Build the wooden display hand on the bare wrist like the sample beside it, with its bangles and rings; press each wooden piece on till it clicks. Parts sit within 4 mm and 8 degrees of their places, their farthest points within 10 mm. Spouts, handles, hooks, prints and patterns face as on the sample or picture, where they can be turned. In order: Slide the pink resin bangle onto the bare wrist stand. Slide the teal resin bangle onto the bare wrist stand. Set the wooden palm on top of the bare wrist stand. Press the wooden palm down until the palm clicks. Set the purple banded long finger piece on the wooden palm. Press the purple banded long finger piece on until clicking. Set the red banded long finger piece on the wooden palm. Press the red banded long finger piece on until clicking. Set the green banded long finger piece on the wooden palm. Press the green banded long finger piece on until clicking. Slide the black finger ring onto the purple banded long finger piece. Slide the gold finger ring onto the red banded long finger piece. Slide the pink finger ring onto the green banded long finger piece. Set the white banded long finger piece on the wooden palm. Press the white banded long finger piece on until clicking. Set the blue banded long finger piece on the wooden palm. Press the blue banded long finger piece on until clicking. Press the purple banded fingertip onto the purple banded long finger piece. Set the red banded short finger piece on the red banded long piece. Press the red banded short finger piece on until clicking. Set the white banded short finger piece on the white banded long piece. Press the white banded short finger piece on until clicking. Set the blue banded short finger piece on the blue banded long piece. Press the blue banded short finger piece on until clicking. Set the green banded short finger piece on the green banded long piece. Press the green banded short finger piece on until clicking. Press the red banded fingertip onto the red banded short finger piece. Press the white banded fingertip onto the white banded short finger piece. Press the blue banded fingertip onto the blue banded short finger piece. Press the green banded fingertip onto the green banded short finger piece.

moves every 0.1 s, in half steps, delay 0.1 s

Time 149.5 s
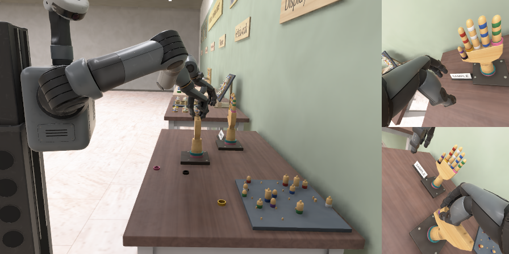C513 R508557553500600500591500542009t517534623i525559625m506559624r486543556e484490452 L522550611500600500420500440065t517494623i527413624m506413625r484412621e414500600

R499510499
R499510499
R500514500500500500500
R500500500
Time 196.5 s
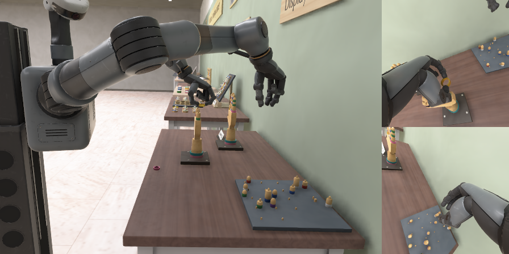C513 R558525465500600500580500559022t517527623i525566625m506566624r487540567e476490387 L512539531506598480403501475010t517472607i525436609m506455563r486458556e420500598

L487506583
L491518560500498500500
L496526534500498500500
L498520514
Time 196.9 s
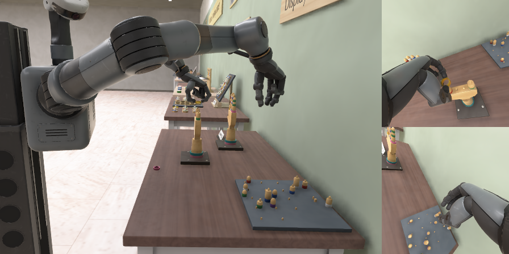C513 R558525465500600500580500560022t517527623i525566625m506566624r487540567e476490387 L509541547506598480404500473010t517472607i525436609m506455563r486458556e410501601

hold
hold
hold
hold
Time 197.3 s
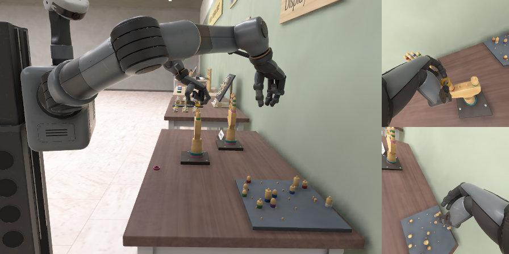C513 R558525465500600500580500559022t517527623i525566625m506566624r487540567e476490387 L509543548505598480404500472010t517472607i525436609m506455563r486458556e410501601

L500502500
L501504499
L500508497
L500510500
L500510500
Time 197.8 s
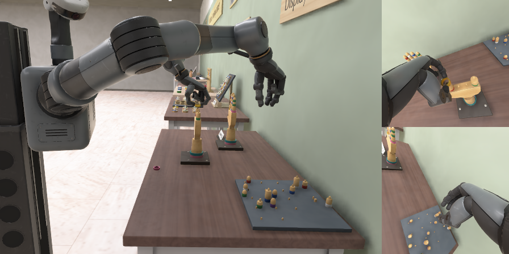C513 R559525465500600500580500559022t517527623i525566625m506566624r487540567e476490387 L509545547505598480404500472010t517472607i525436609m506455563r486458556e410501601

L500510500
L499510499
L499510499
L500510500
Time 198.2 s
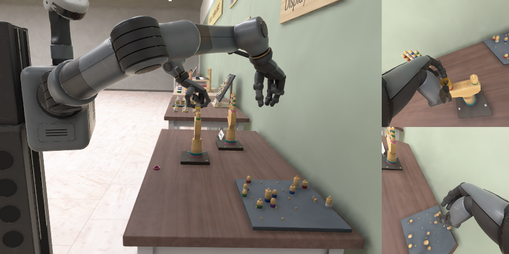C513 R559525465500600500580500559022t517527623i525566625m506566624r487540567e476490387 L509547547505598480404500472010t517472607i525436609m506455563r486458556e410502601

L500510500
L500510500
L500510500
L500510500
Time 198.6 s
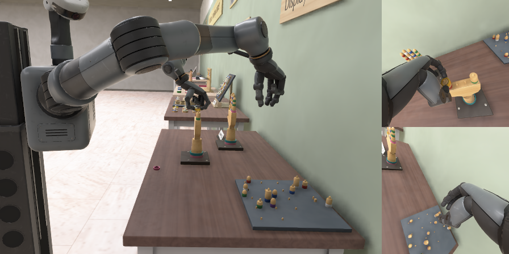C513 R559525465500600500580500559022t517527623i525566625m506566624r487540567e476490387 L509549547505598480404500472010t517472607i525436609m506455563r486458556e410503602

L499510501
L499510501
L500508500
L500508500
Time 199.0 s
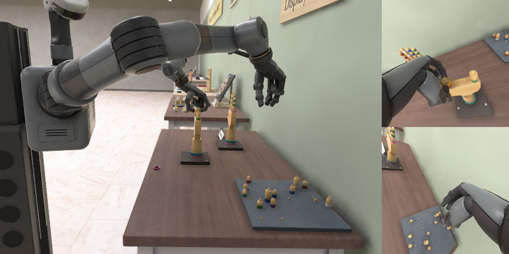C513 R558525465500600500580500559022t517527623i525566625m506566624r487540567e476490387 L509551548505598480404500472010t517472607i525436609m506455563r486458556e410503602

L500510500
L500510500
L499510499
L499510499
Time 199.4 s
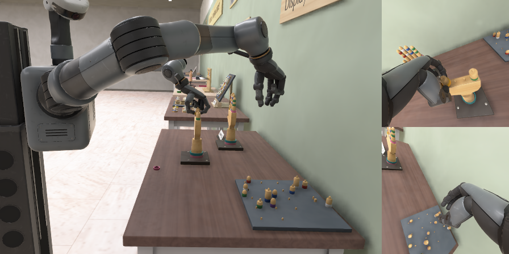C513 R559525465500600500580500559022t517527623i525566625m506566624r487540567e476490387 L509554548505598480404500472010t517472607i525436609m506455563r486458556e410504602

L500508500
L500506500
hold
hold
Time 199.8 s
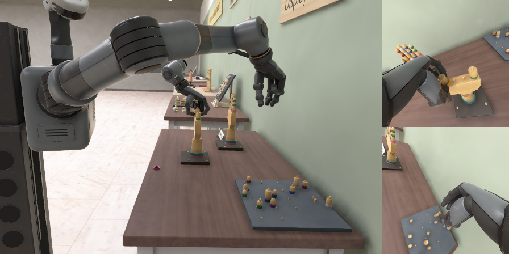C513 R559525465500600500580500559022t517527623i525566625m506566624r487540567e476490387 L509555547505598480404500472009t517472607i525436609m506455563r486458556e410504602

hold
L500500500t501497499i500503499
Lt501500500i500501500
Lt500501500i500499500
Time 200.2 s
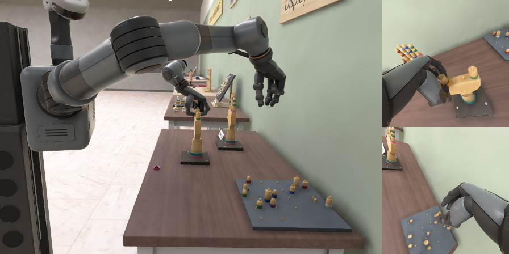C513 R558525465500600500580500559022t517527623i525566625m506566624r487540567e476490387 L509555547505598480404500472010t517472607i525436609m506455563r486458556e410504602

Lt500502500i500498500
L500498500t499503501i500498500
L500494500t499500500i500501500
L500478500t500504500i500497500
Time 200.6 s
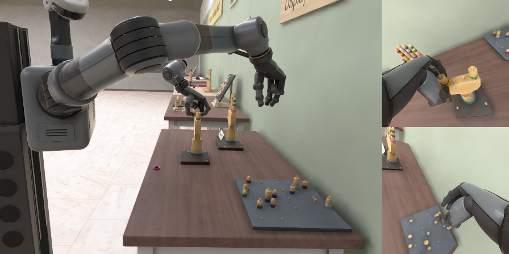C513 R559525465500600500580500559022t517527623i525566625m506566624r487540567e476490387 L509555547505598480404500472013t517474608i526434609m506455563r486458556e410504602

L499460499i500496500m500501505r500501504
L496440496500504500500m500500506r500502506
L490428491500510500500m500499507r500502508e490476496
L475440477500514500500m500500506
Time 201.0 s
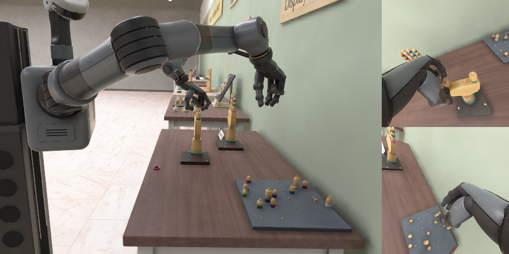C513 R559525465500600500580500559022t517527623i525566625m506566624r487540567e476490387 L509545547505598480403500475018t517478607i526430609m506456568r487459561e409501601

L459464459500518500500m500501505r500500504
L445498444500526500500m500501504
L439528436500530500500r500500502
L439552436500532500500
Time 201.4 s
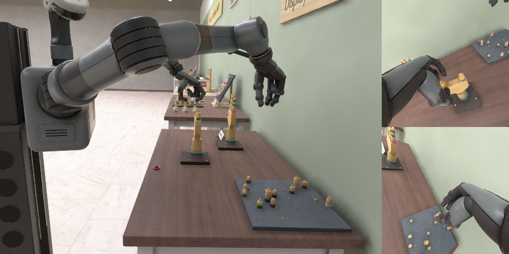C513 R558525465500600500580500559022t517527623i525566625m506566624r487540567e476491387 L499540537502598480400500491018t517478607i526430609m506456574r487460566e405499602

L442564442499534501500
L447574446499536501500
L451580450497536500500
L454584452497536500500
